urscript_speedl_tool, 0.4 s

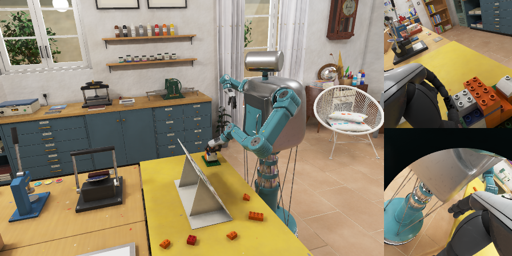R 294 466 1851, -1 100 0, 25 0 -97, 96, tips 15 -12 123, 21 106 124, 4 106 125. L 103 667 1426, -10 93 36, 98 3 18, 16, tips 18 -25 107, 17 -67 108, 6 -45 63. Base. Camera 756, -2 33 95, 100 5 0

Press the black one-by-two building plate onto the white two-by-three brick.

speedl(in_tool([0.000, 0.000, 0.000, 0.00, 0.00, 0.00]), a=5) # right
rq_move(0) # right
set_thumb([0.000, 0.000, 0.000]) # right
set_index([0.000, 0.000, 0.000]) # right
set_middle([0.000, 0.000, 0.000]) # right
speedl(in_tool([0.001, -0.001, -0.001, 0.00, 0.00, 0.00]), a=5) # left
rq_move(203) # left
set_thumb([-0.002, 0.028, 0.008]) # left
set_index([-0.006, -0.030, 0.011]) # left
set_middle([0.000, 0.000, 0.000]) # left
set_base([0.000, 0.000, 0.000])
